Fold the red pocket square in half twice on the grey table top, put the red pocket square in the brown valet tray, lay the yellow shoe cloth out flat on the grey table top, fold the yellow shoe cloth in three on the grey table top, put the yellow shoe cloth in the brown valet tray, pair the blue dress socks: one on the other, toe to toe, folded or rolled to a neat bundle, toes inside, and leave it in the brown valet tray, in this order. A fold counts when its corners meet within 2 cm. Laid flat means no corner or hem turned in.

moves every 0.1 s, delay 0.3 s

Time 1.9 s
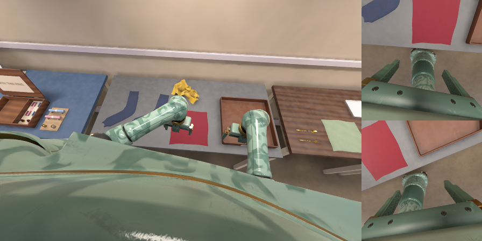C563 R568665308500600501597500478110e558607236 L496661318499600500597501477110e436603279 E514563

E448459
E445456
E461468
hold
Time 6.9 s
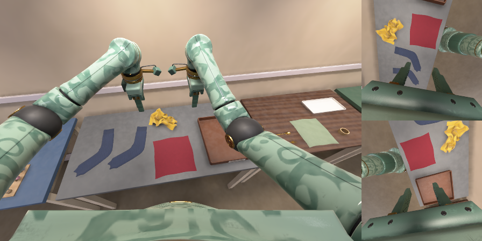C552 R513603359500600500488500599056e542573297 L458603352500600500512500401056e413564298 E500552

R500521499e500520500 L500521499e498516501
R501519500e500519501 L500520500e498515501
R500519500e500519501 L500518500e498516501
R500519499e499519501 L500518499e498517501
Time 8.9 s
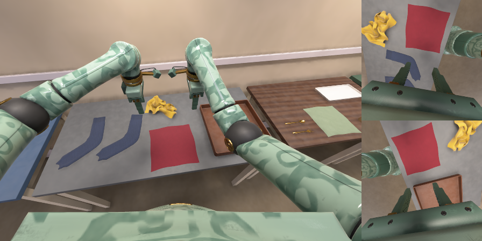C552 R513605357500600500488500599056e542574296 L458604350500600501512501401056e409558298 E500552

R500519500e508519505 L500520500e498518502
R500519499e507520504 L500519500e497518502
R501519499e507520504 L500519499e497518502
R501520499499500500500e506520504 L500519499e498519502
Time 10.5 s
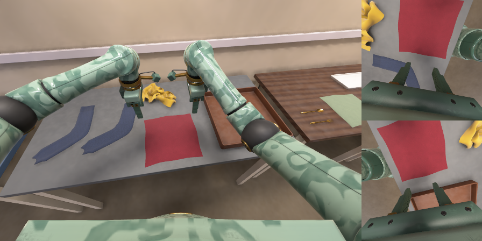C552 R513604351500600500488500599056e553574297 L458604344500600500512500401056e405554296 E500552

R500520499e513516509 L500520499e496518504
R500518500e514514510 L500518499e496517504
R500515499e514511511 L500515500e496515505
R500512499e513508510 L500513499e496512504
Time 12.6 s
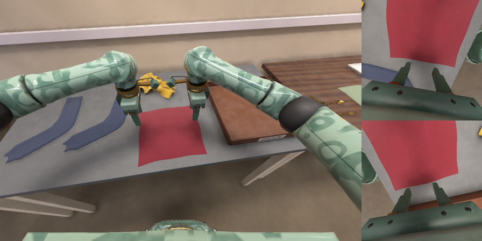C552 R513604342501600500488500599056e573559302 L458604335500600500512500401056e400548293 E500552

R500509499e507500509 L500509499e496509505
R500501499e504495505 Le498501503
Re502495501 L500498499
hold
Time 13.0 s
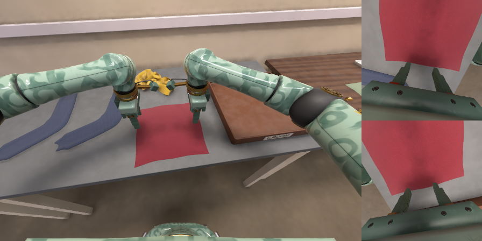C552 R513603338500600500488500599056e576553302 L458603331500600500512500401056e398545292 E500552

L500501499500500500500
L500501500
R499510500500498500500 L501511498500499500500
R498531502500495500500 L502532494500495500500
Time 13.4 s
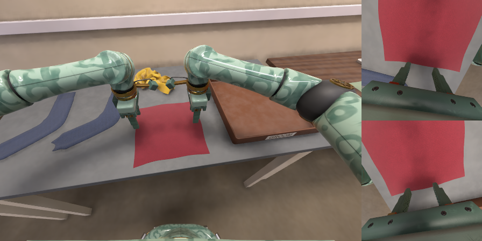C552 R513601337500600500488500599056e577549303 L458601330500600500512500401056e397543292 E500552

R497543503500494500500 L502544493501494500500
R497537502 L501537496
R499522500 L501521498
R500509499 L501508499
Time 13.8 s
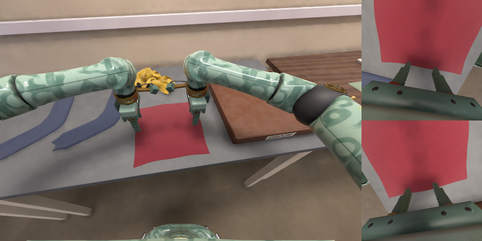C552 R512607337500600500485500599056e576553302 L458607329500600500515500401056e398547291 E500552

L500502499
hold
hold
R500503499 L500505499
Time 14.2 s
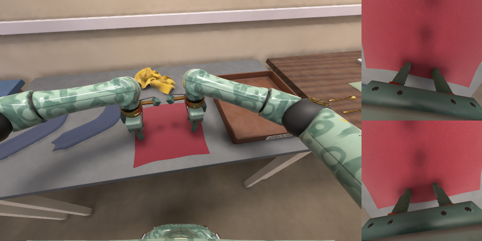C552 R512618338500600500482500598056e574560301 L459618328500600501518501402056e398553290 E500552

R500506500 L500507499
L500508500
hold
L500508499500499500500
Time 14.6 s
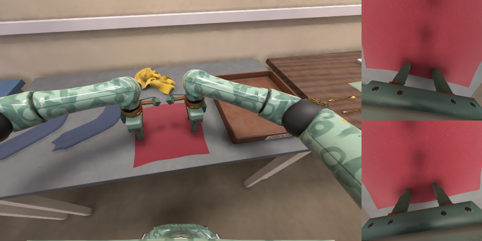C552 R512618338500600500482500598056e574560301 L459618328500600501518501402055e398553290 E500552

hold
hold
R500506500500500500490 L500507500500500500490
R500506500500500500490 L500506500500500500490
R500507500500500500490 L499506500500500499490
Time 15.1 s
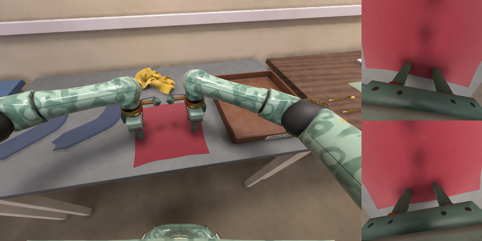C552 R512618338500600500482500598056e573560301 L459618329499600500518500402056e399553291 E500552

R500507500500500500490 L499507500500500499490
R500507500500500500490 L499506500500500500490
R501506500500500500490 L499506500500500500490
R501507500500500500490 L499506500500500500490
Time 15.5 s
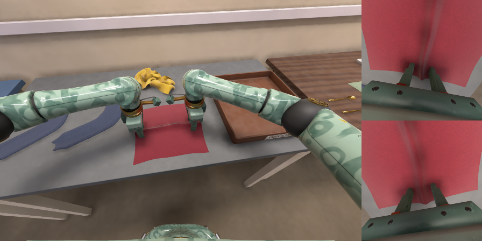C552 R512618338500600500482500598046e573560301 L459618329500600500518500402036e399553291 E500552

R501507500500500500490 L499507500500500500490
R500507500500500500490 L499506500500500500491
R500506501500500500490 L499506500500500500491
R500506501500500500492 L499506501500500500495
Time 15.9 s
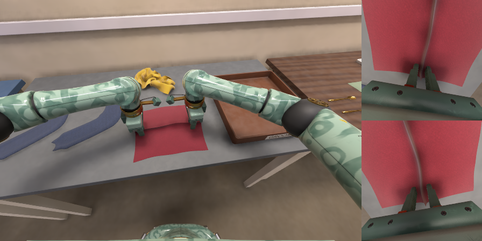C552 R512618338500600500481500598025e574560301 L459618328500600500518500402017e399553291 E500552

R501506501500500500493
hold
R501506501500500500495
hold
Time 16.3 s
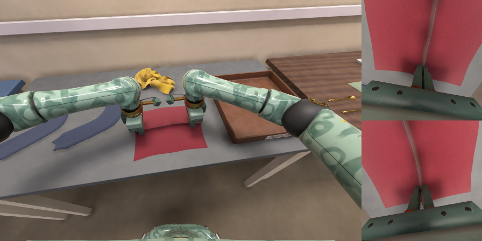C552 R511618338500600500481500598007e574560301 L459618328500600501518501402002e399553291 E500552

hold
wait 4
R497485491499507500500 L494485505500507500500
R492463481499515500500 L490463509500515500500
R489449476500519500500 L490449510500519500500
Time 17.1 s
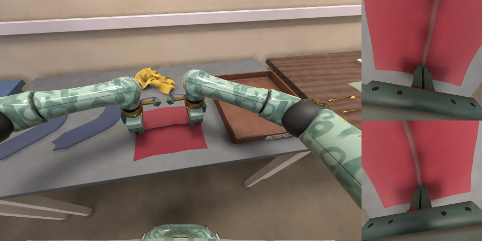C552 R512618338500600501481499598002e574560301 L459618328500600501518501402002e399553291 E500552

R487450473500520500500 L491450508500520500500
R480459471499524500500 L493459510500524500500
R472468468499529500500 L496469511500529500500
R465478466499532500500 L499479510500531500500
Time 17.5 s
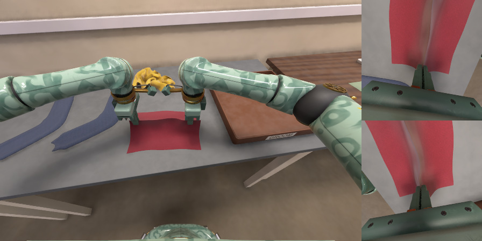C552 R508603330500600501503499600002e576552303 L456602331500600500497500400002e396546290 E500552

R462486466499533500500 L501487508500532501500
R462490467499533500500 L502491508500532501500
R462490467499533501500e464481500 L503491508500533500500
R461490467499533501500 L503491508500533500500
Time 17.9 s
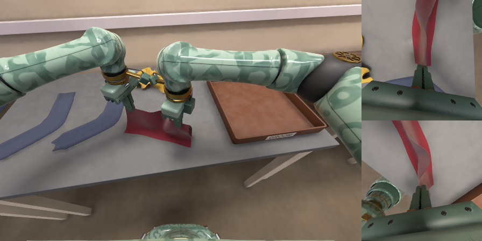C552 R496591317500600501544499590002e570537306 L454590336500600500455500411002e397540291 E500552

R461490466500532500500 L502491508501532500500
R462490467500532500500 L502491508501532500500
R466492469500531501500 L504493508500531500500
R483501477500525501500 L514501508500525500500
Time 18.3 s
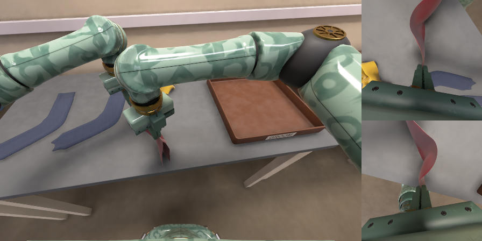C552 R480587303500600500581500558002e554527305 L455586339500600500418500442002e400541293 E500552

R502512486500518501500 L524512507501518500500
R521523496499510501500 L533523507501509500500
R533529502 L537529506
R538533504e536523510 L538533506
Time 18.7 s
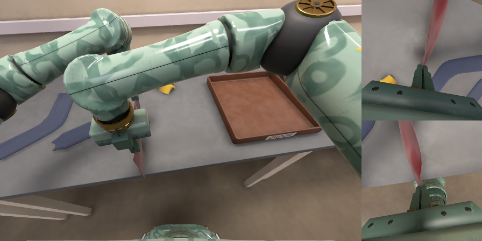C552 R469586291500600501598499521002e540518301 L459585343500600500402500479002e405543296 E500552

R538533505e534524507 L538533506501500500500
R538534505e534524505 L537533505
R538534504e535524503 L537533505
R538535505 L537534506
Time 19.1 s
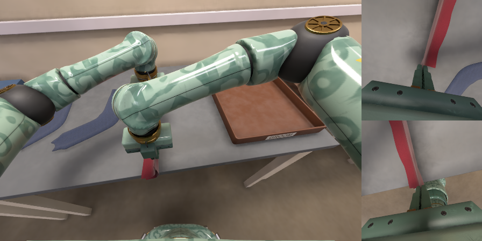C552 R483599293499600500599501515002e550524304 L474599346500600500401500484002e417551300 E500552

R536532505500500499511 L535531506501500500511
R525519502 L525518503
R514505501501499500524 L513504502502500500521
R507499501 L506498501
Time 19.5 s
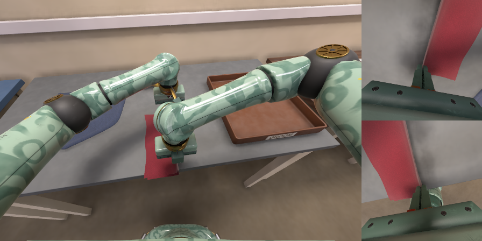C552 R499613295499600500599501515002e565534306 L490613348500600499401500484002e434558301 E500552

R507498501500500500500 L507498500
R514499502 L513498501
R518500502 L518500502
R513505501 L513504502
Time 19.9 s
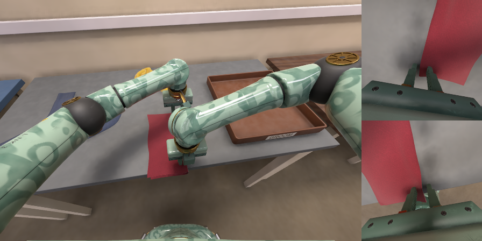C552 R505616296499600500599500516026e572537305 L496616349500600500401500484026e443560300 E500552

R504506500 L505505501
R498488500 L499488500
R495468498500500499507 L494468499500500500507
R483467493 L481466499
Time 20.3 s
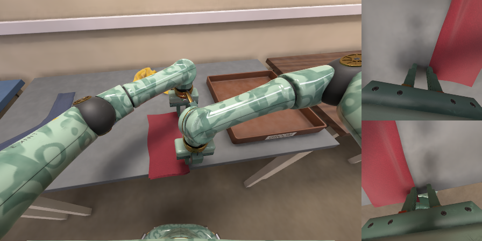C552 R510617297499600500599501516026e578537304 L501617350499600500401499484026e449559300 E500552

R468477488500500500507 L466477500500500500509
R459485486 L456486501
R460489486e460495502 L457490501499500500500
R475494490 L473494500
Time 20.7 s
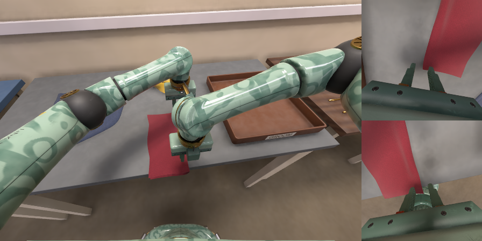C552 R505607295500600500599500516040e575530305 L496606350499600501401500485040e444556302 E500552

R492498496
hold
L500500500
hold
